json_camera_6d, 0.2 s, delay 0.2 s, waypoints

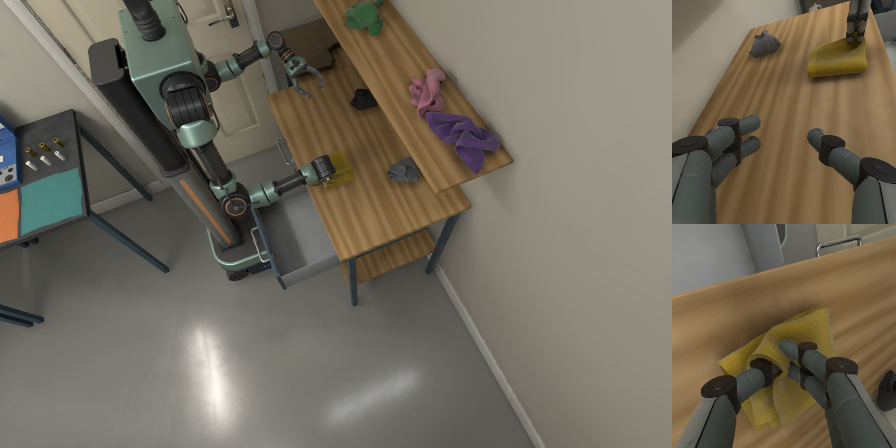R -50 -206 1553, -3 -6 100, -17 -98 -6, 0, tips 0 -8 146, 12 4 147, -12 5 147. L -92 -559 1606, 63 74 23, -78 61 14, 44, tips 0 31 145, 12 -30 147, -12 -30 146. Base. Camera 2148, -6 -44 -90
{"right": {"position": [-0.050, -0.206, 1.553], "rotation": [-0.985, 0.169, -0.020, -0.168, -0.984, -0.061], "gripper": 0.000, "thumb": [0.000, -0.008, 0.146], "index": [0.012, 0.004, 0.147], "middle": [-0.012, 0.005, 0.147]}, "left": {"position": [-0.092, -0.559, 1.606], "rotation": [0.042, 0.267, -0.963, -0.778, 0.613, 0.136], "gripper": 0.044, "thumb": [0.000, 0.031, 0.145], "index": [0.012, -0.030, 0.147], "middle": [-0.012, -0.030, 0.146]}, "base": [0.000, 0.000, 0.000]}

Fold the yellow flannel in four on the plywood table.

{"right": {"position": [-0.051, -0.207, 1.551], "rotation": [-0.984, 0.175, -0.022, -0.173, -0.983, -0.061], "gripper": 0.019, "thumb": [0.000, -0.022, 0.146], "index": [0.012, 0.020, 0.147], "middle": [-0.012, 0.021, 0.147]}, "left": {"position": [-0.092, -0.559, 1.605], "rotation": [0.041, 0.266, -0.963, -0.778, 0.614, 0.136], "gripper": 0.045, "thumb": [0.000, 0.031, 0.145], "index": [0.012, -0.030, 0.147], "middle": [-0.012, -0.031, 0.146]}, "base": [0.000, 0.000, 0.000]}
